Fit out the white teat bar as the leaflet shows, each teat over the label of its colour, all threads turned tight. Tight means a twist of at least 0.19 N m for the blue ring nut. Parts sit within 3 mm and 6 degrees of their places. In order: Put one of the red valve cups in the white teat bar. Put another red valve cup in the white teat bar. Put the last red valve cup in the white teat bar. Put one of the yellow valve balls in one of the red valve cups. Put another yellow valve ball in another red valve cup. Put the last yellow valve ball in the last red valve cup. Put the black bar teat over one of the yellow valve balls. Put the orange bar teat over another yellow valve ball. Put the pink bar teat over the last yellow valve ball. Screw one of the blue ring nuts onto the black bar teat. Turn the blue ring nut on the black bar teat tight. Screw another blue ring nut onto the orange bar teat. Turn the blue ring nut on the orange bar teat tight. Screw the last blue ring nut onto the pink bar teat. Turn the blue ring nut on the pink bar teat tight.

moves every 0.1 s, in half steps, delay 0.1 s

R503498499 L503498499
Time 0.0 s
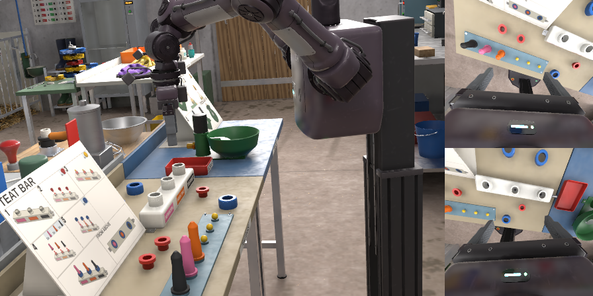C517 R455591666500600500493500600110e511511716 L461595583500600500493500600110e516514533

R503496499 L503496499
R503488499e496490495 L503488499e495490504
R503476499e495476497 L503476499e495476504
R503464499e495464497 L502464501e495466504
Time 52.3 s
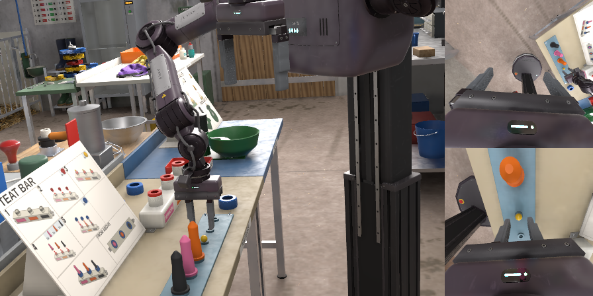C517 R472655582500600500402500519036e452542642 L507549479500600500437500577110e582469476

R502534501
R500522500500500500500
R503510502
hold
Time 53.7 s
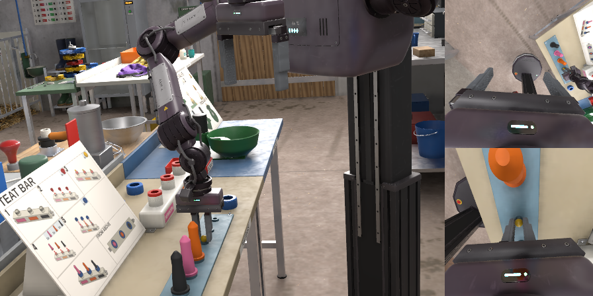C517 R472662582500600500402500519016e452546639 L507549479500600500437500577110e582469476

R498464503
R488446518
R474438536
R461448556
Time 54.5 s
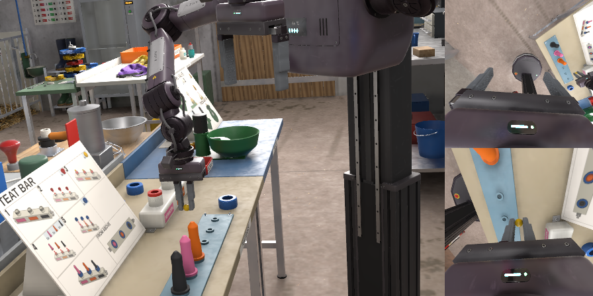C517 R461645598500600500402500519016e456531659 L507549479500600500437500577110e582469476

R447470575
R447468575
R448468573
R454472568
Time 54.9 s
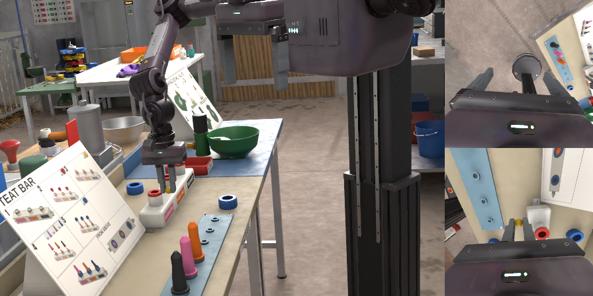C517 R447638617500600500402500519016e467521674 L507549479500600500437500577110e582469476

R461478556
R474488540
R484498525
R491504513
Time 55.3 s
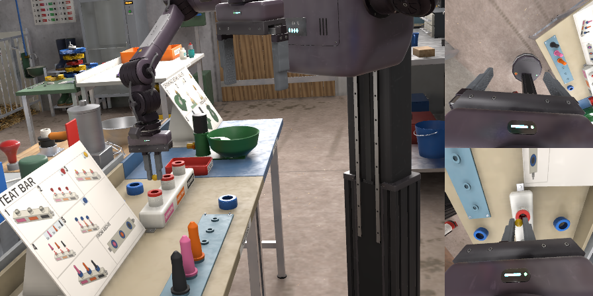C517 R439634627500600500402500519016e470518677 L507549479500600500437500577110e582469476

R497506505
hold
hold
hold
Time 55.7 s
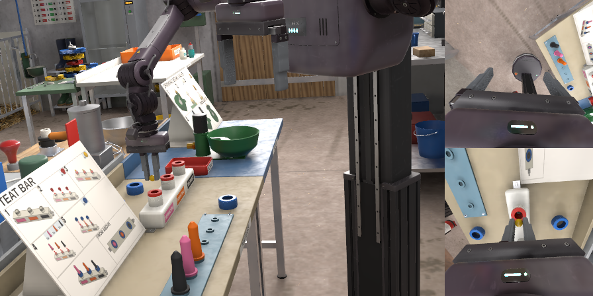C517 R438635629500600500402500519016e470518677 L507549479500600500437500577110e582469476

R504498500
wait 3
R503510499
R503524499
R504530500
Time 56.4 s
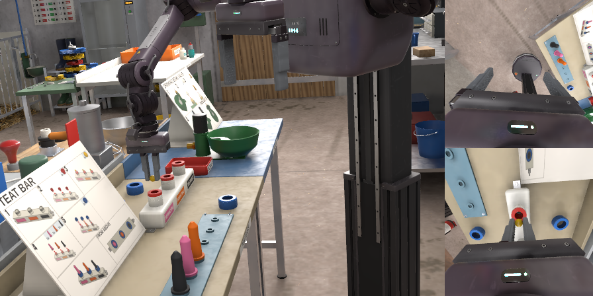C517 R438637629500600500402500519016e469519676 L507549479500600500437500577110e582469476

R503530502
R503524499
R503514499
R503506499
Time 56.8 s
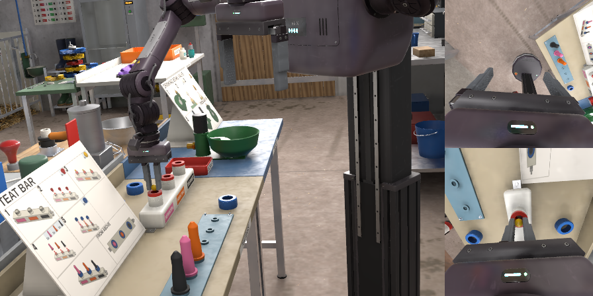C517 R438643629500600500402500519016e467521674 L507549479500600500437500577110e582469476

hold
hold
R503498499500500500528
hold
hold
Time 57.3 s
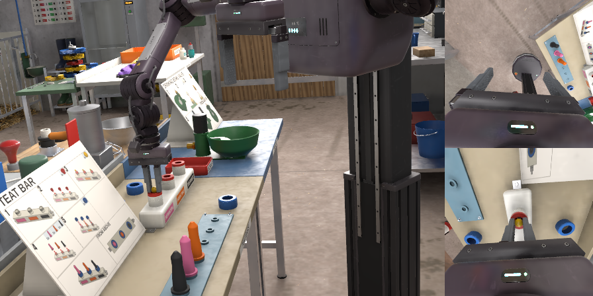C517 R438644629500600500402500519016e467521674 L507549479500600500437500577110e582469476

hold
hold
hold
R504494500
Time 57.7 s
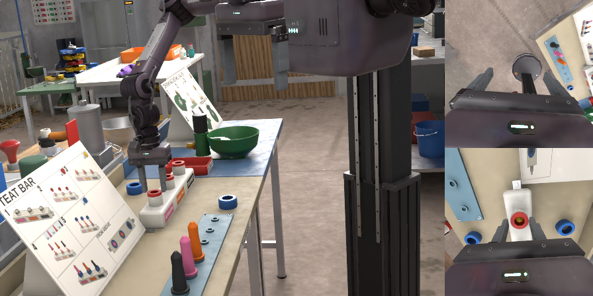C517 R438644629500600500402500519044e467521674 L507549479500600500437500577110e582469476

R503478499
R503460492
R511452462
R518456431
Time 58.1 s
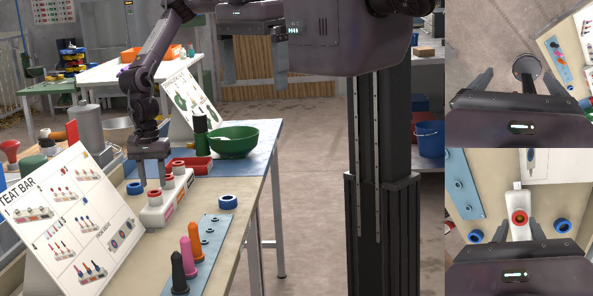C517 R438638628500600500402500519044e468520676 L507549479500600500437500577110e582469476

R522472407
R524488396e450524444
R524494392e446524432
R524494392e447524423
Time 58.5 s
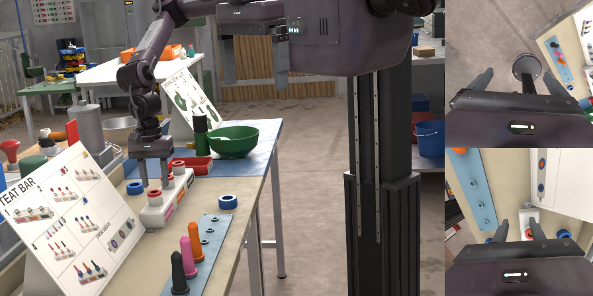C517 R443633604500600500402500519044e459524665 L507549479500600500437500577110e582469476

R529496395
R527494396
R525494395
R526496393
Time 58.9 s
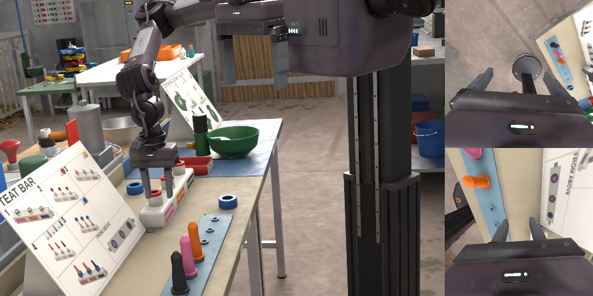C517 R448632580500600500402500519044e450530647 L507549479500600500437500577110e582469476

R526496393
R526494393e483516394
R525494395
R525496395
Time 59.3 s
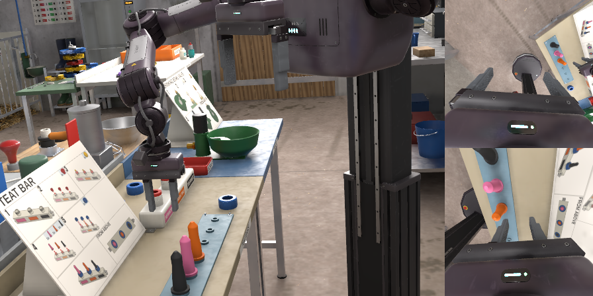C517 R454631556500600500402500519044e446534624 L507549479500600500437500577110e582469476

R525496395
R525494395
R522496403
R520496413
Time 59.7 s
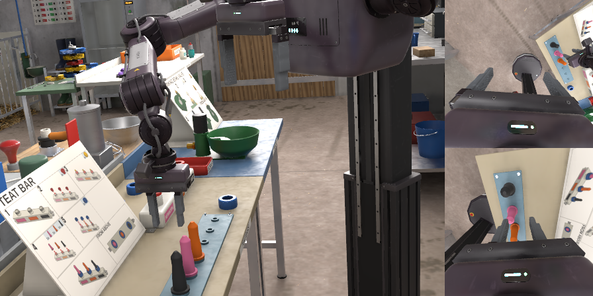C517 R458631536501600500402500519044e448537607 L507549479500600500437500577110e582469476

R517500437e522498433
R511506462
R505508482499498502500
R503510495
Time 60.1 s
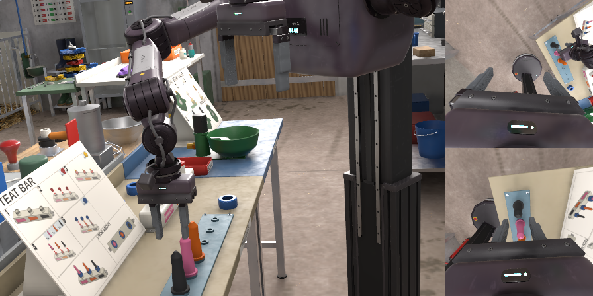C517 R461632523500600500402500519044e453537591 L507549478500600500437500577110e582469476

hold
hold
hold
hold
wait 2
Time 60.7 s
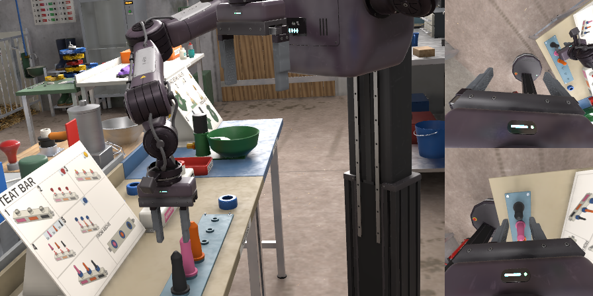C517 R461633522500600500402500518044e453538591 L507549479500600500437500577110e582469476

R500498504
hold
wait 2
R502520504
R501544506
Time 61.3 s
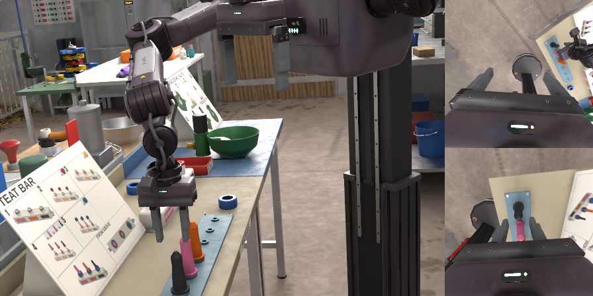C517 R461633523500600500402500518044e454539591 L507549479500600500437500577110e582469476

R502564504
R502572504
R502558504
R502536501
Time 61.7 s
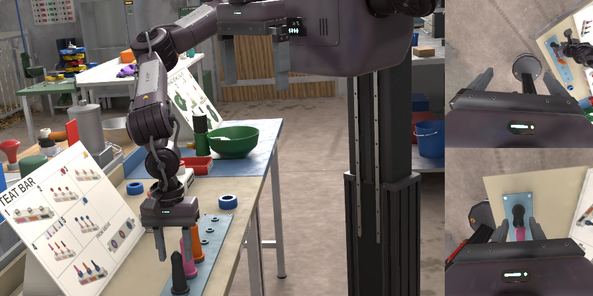C517 R461648523500600501402500518044e458545589 L507549479500600500437500577110e582469476

R502516501
hold
hold
R501498503500500500472
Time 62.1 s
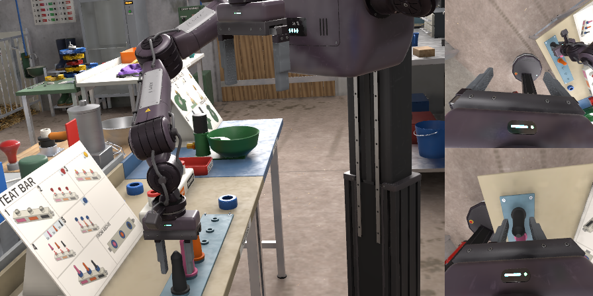C517 R461651523500600500402500518044e458547589 L507549479500600500437500577110e582469476

hold
hold
hold
hold
hold
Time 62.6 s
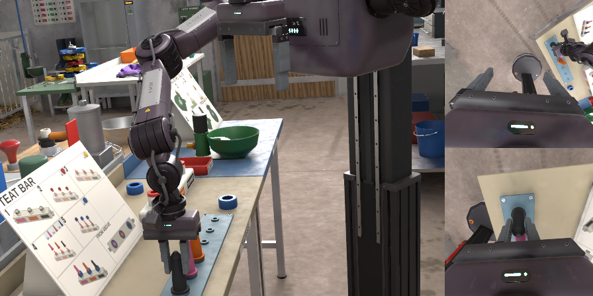C517 R461651523500600500402500518024e458547589 L507549479500600500437500577110e582469476

R501494503
R501478503
R500456504
R501430510e478464516
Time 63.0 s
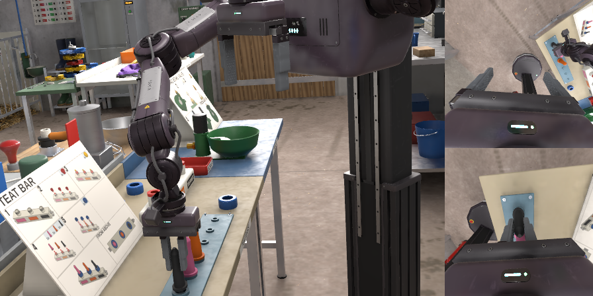C517 R461647523500600500402500518019e457545590 L507549479500600500437500577110e582469476

R500408514e473454520
R499400528e471452531
R499402542e468436539
R497412560e467418548
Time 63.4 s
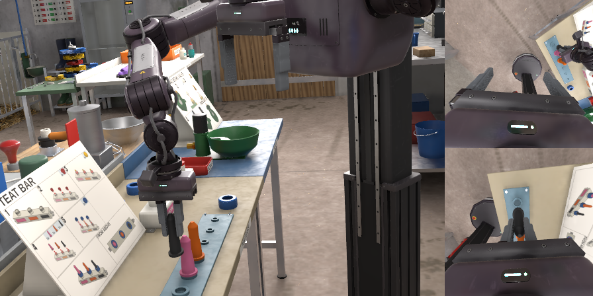C517 R461628527500600500402500518019e452537595 L507549479500600500437500577110e582469476

R495426578e470418564
R495446592e478440579
R494462601e485450586
R496478607e491462594
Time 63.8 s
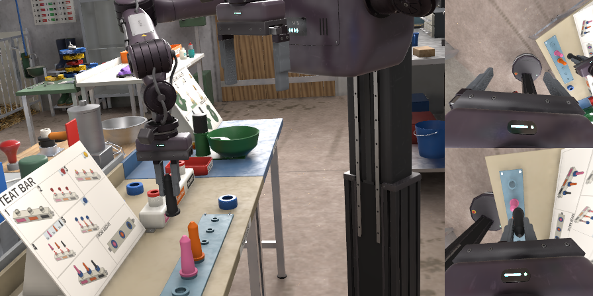C517 R459613547500600500402500518019e444518615 L507549479500600500437500577110e582468476

R496490607e498486599
R494498608e507500607
R494502608e515500605
R496504607500500500500e525502604
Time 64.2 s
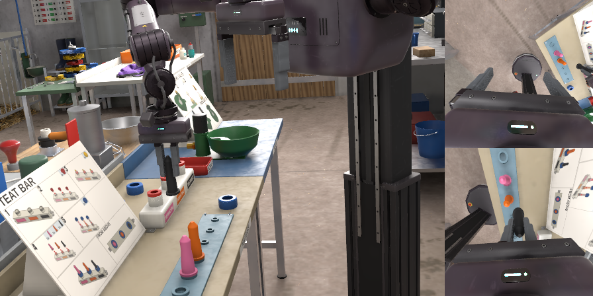C517 R458612571500600500402500518019e446516639 L507549479500600500437500577110e582468476

R494504605e538504608
R496504607e548506607
R496502607
R496502607
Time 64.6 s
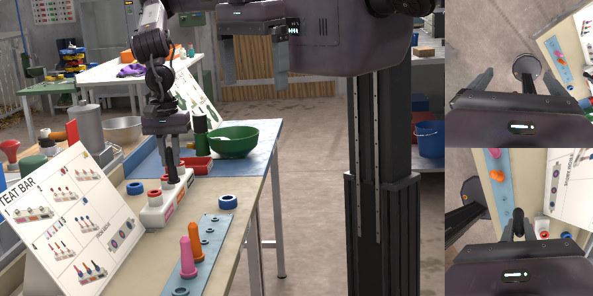C517 R456613595500600499402500518019e458517664 L507549479500600500437500577110e582469476

R496502607
R496504607
R496504607
R494502605
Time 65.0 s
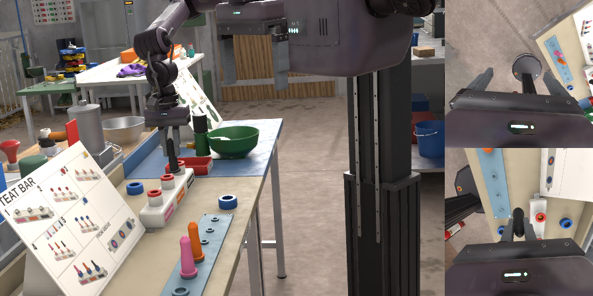C517 R455614618500600499402500518019e478519684 L507549479500600500437500577110e582469476

R494502605
R497502605
R497502605500500500500
R496502607
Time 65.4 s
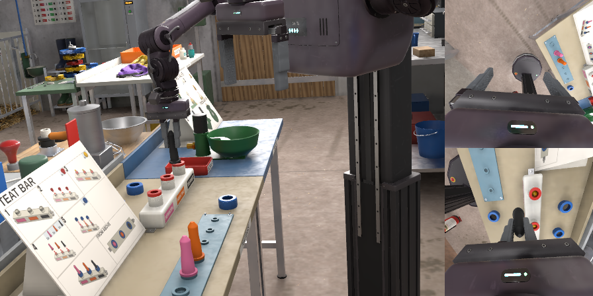C517 R453615642500600499402501518019e499517693 L507549479500600500437500577110e582469476

R494502605
R494502605
R495502604
R497502605
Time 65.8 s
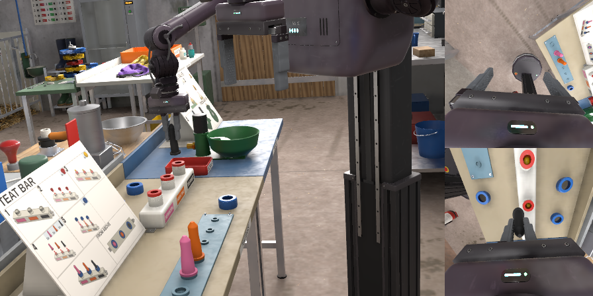C517 R451616666501600499402501518019e511513695 L507549479500600500437500577110e582469476

R495502604e521494501
R496502598e512498500
R497504586e504498500
R498508563
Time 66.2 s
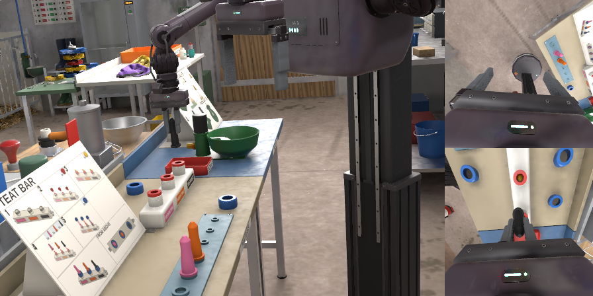C517 R450617687501600499402501518019e514512695 L507549479500600500437500577110e582469476

R499510538
R501510520
R502506508
R503502502
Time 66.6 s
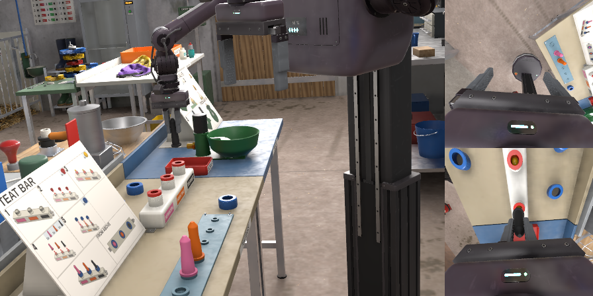C517 R449619693500600500402501518019e513512695 L507549479500600500437500577110e582469476

hold
hold
hold
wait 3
R504498498
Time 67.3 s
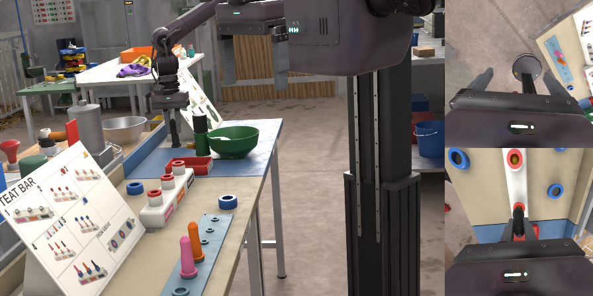C517 R450620693500600500402500518019e513512695 L507549479500600500437500577110e582469476

R505498496
R504498498
hold
hold
R502518501
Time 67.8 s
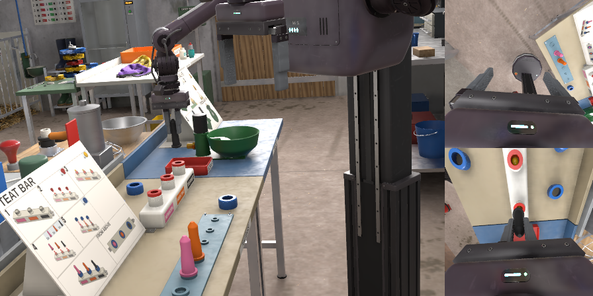C517 R450620693500600500402500518019e514512695 L507549479500600500437500577110e582469476

R502538501
R500548500
R500550500
R502538501
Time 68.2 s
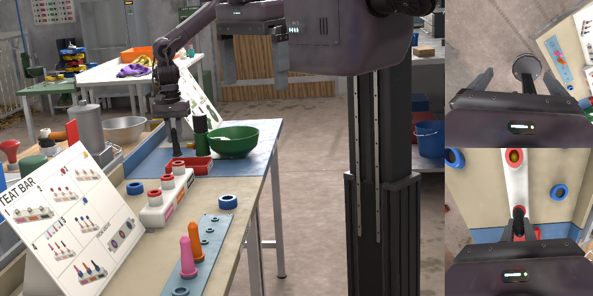C517 R449630693501600500402501518019e508515695 L507549479500600500437500577110e582469476

R503522499
R503508499e496510500
R504502500502500501500
hold
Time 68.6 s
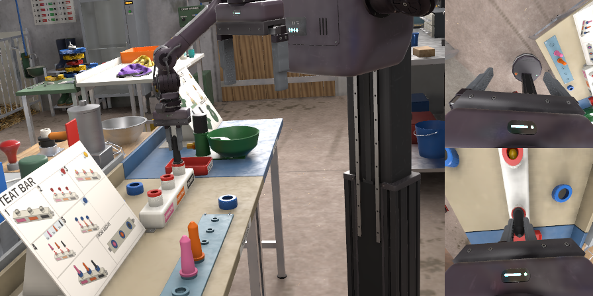C517 R449633693500600500402500518019e508517695 L507549479500600500437500577110e582469476

R503498499
R503498499500500500525
hold
hold
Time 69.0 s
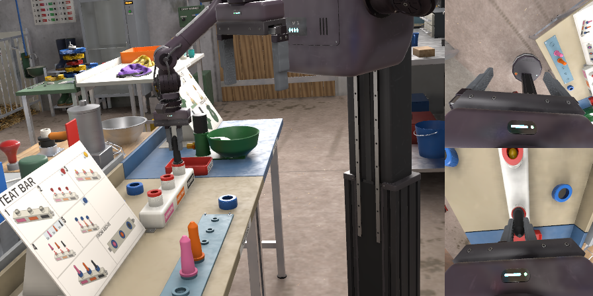C517 R449633693500600500402500518019e508517695 L507549479500600500437500577110e582469476

hold
hold
hold
hold
hold
